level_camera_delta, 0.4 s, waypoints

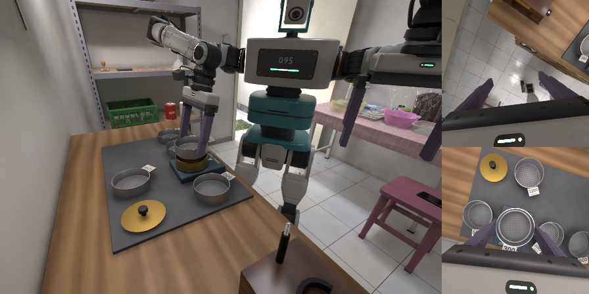R -86 279 555, -20 97 -16, -61 0 79, 100. L 328 173 353, 0 100 0, -93 0 37, 128. Base. Camera 384, 1 46 89, 100 -2 0

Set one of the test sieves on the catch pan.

R499517500500500500490 B500500500
